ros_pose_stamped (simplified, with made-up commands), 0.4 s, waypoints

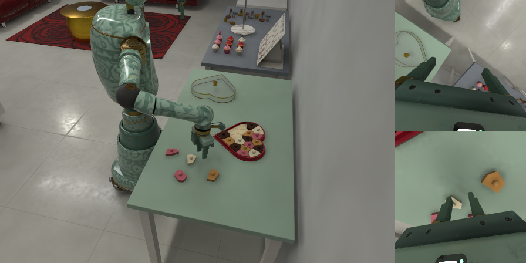R 311 -595 935, -1 0 -100, 33 -95 0, 37. L 334 299 1220, 0 0 -100, 0 100 0, 110. Base. Camera 149 -1448 1842, 12 73 -67, 99 -16 1
right_pose: {position: {x: 0.3114, y: -0.5949, z: 0.9347}, orientation: {x: 0.986, y: 0.165, z: -0.003, w: 0.000}}
right_gripper: {position: 0.0375}
left_pose: {position: {x: 0.3341, y: 0.2995, z: 1.2196}, orientation: {x: 0.000, y: 1.000, z: 0.000, w: 0.001}}
left_gripper: {position: 0.1100}
base: {forward: 0.0000, left: 0.0000, turn_left: 0.000}

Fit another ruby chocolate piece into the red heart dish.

right_pose: {position: {x: 0.2066, y: -0.6649, z: 0.9303}, orientation: {x: 0.992, y: 0.124, z: -0.002, w: -0.002}}
left_pose: {position: {x: 0.3341, y: 0.2996, z: 1.2196}, orientation: {x: 0.000, y: 1.000, z: 0.001, w: 0.001}}
